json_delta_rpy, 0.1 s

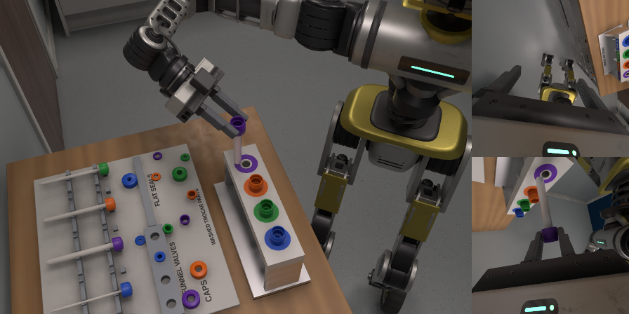R 298 -302 251, 7 85 -53, -100 9 1, 29. L 307 149 382, 0 0 -100, 0 -100 0, 110. Base. Camera 848 -81 910, -57 -23 -79, -37 93 0

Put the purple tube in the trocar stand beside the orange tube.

{"right": {"position": {"x": -1.5, "y": 1.0, "z": 0.0}, "grip": 0.00}}
